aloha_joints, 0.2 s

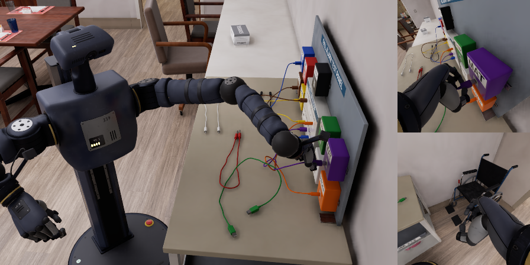R joints 82 87 -62 132 -90 61 -117, 438 -247 224, 4 50 -86, 100 -7 0, 14, tips 17 26 106, 17 67 108, 7 43 75, -10 40 66, -21 39 60. L joints 105 36 -112 56 63 -108 152, 642 490 184, 31 36 -88, 67 -74 -7, 3, tips 19 -36 107, 18 -63 108, 6 -45 62, -10 -43 56, -22 -42 51. Torso joints 593. Base. Camera 1164 -304 941, -68 46 -57, 58 81 -4
[1.828, 0.632, -1.954, 0.975, 1.106, -1.891, 2.649, 0.03, 0.019, -0.036, 0.107, 0.018, -0.063, 0.108, 0.006, -0.045, 0.062, -0.010, -0.043, 0.056, -0.022, -0.042, 0.051, 1.438, 1.516, -1.080, 2.300, -1.579, 1.067, -2.040, 0.15, 0.017, 0.026, 0.106, 0.017, 0.067, 0.108, 0.007, 0.043, 0.075, -0.010, 0.040, 0.066, -0.021, 0.039, 0.060, 0.593, 0.000, 0.000, 0.000]

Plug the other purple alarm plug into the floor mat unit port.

[1.825, 0.627, -1.954, 0.958, 1.103, -1.883, 2.638, 0.00, 0.023, -0.066, 0.080, 0.025, -0.030, 0.082, 0.006, -0.044, 0.063, -0.011, -0.043, 0.055, -0.022, -0.042, 0.051, 1.438, 1.516, -1.080, 2.300, -1.579, 1.067, -2.040, 0.14, 0.017, 0.026, 0.106, 0.017, 0.067, 0.108, 0.007, 0.043, 0.075, -0.010, 0.040, 0.066, -0.021, 0.039, 0.060, 0.593, 0.000, 0.000, 0.000]
